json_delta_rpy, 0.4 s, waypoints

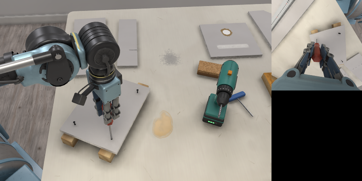R 468 425 210, 0 0 -100, -98 20 0, 25. Camera 825 141 848, -42 48 -77, 75 66 0

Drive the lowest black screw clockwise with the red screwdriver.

{"arm": {"position": {"x": 0.2, "y": 0.9, "z": 5.2}, "rotation": {"roll": 0.0, "pitch": 0.0, "yaw": 21.6}, "grip": 0.00}}
